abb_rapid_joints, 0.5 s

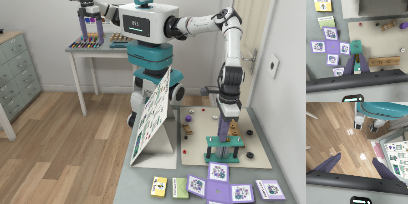R joints 128 34 -92 107 -54 99 -105, 354 -117 1167, 0 0 -100, 0 100 0, 128. L joints -34 115 -4 63 -50 67 -78, 382 667 937, 0 0 -100, -77 -64 0, 18. Torso joints 380. Base. Camera 1054 912 1539, -63 -56 -55, -65 76 -3
T_ROB_R: MoveAbsJ [127.7,34.0,-92.0,106.8,-54.4,98.7,-104.9], vmax, fine, tool0;
T_ROB_R: g_MoveTo 128.0;
T_ROB_L: MoveAbsJ [-34.4,115.3,-3.9,63.4,-50.2,67.1,-78.2], vmax, fine, tool0;
T_ROB_L: g_MoveTo 18.1;
Set_torso [379.6];
Set_base [0.0,0.0,0.0];

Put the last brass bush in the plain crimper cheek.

T_ROB_L: MoveAbsJ [-34.8,115.6,-4.5,63.5,-49.2,66.2,-72.8], vmax, fine, tool0;
T_ROB_L: g_MoveTo 9.6;
